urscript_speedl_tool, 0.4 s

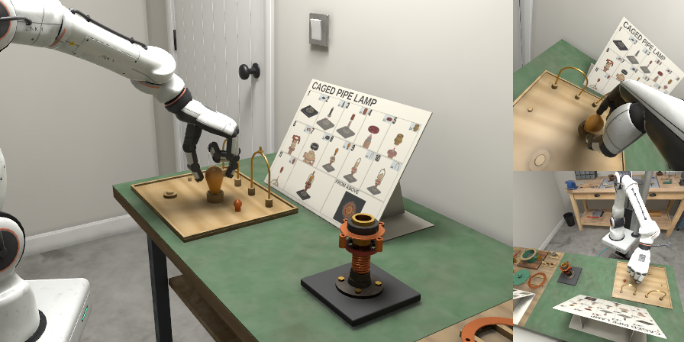R -107 472 1273, 0 100 0, 95 0 32, 32, tips 21 29 176, 21 104 178, 9 62 105, -14 57 94, -30 55 84. Camera 554, 0 35 94, 100 1 0

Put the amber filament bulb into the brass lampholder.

speedl(in_tool([0.000, 0.000, 0.000, 0.00, 0.00, 0.00]), a=5)
rq_move(206)
set_thumb([0.000, 0.011, 0.000])
set_index([0.001, -0.010, 0.000])
set_middle([0.000, 0.000, 0.000])
set_ring([0.000, 0.000, 0.000])
set_little([0.000, 0.000, 0.000])
